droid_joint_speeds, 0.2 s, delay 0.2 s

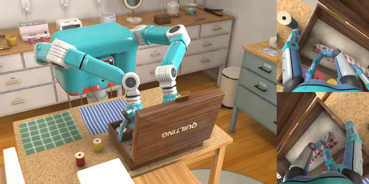R joints 114 28 -111 69 -78 61 68, 623 -91 81, 37 -9 -92, -92 10 -38, 0, tips 0 -6 125, 76 0 122, 0 6 128, -75 0 122. L joints 107 31 -99 68 -86 65 40, 634 93 77, 38 3 -93, 87 -34 34, 0, tips 0 5 121, 75 0 122, 0 -8 120, -75 0 122. Torso joints 340. Base. Camera 1396 -550 794, -74 45 -50, 51 86 0

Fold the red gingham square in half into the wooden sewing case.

[-0.12, -0.16, -0.08, -0.29, -0.18, -0.15, -0.05, 1.00, 0.000, -0.013, 0.012, 0.000, 0.000, 0.000, 0.000, 0.021, 0.019, 0.000, 0.000, 0.000, -0.11, -0.18, -0.05, -0.33, -0.17, -0.20, -0.09, 1.00, 0.000, 0.000, 0.000, 0.000, 0.000, 0.000, 0.000, -0.002, 0.006, 0.000, 0.000, 0.000, 0.000, 0.000, 0.000, 0.00]
